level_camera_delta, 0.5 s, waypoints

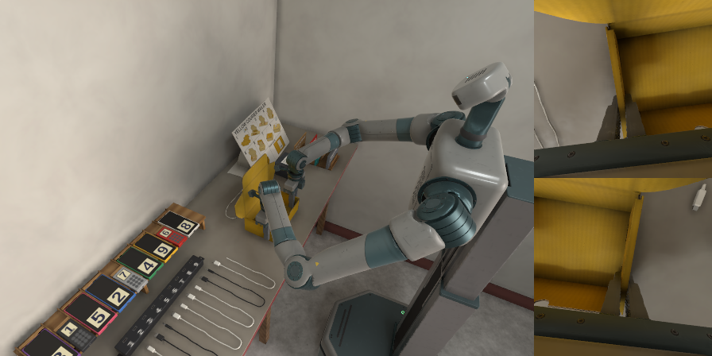R 143 1072 1089, 0 100 0, 48 0 88, 9. L 27 1069 896, 0 100 0, 48 0 88, 9. Base. Camera 1096, 1 64 77, 100 -2 0

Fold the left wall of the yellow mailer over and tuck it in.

R499501500499499500491 L500509500501499500498 B500500500
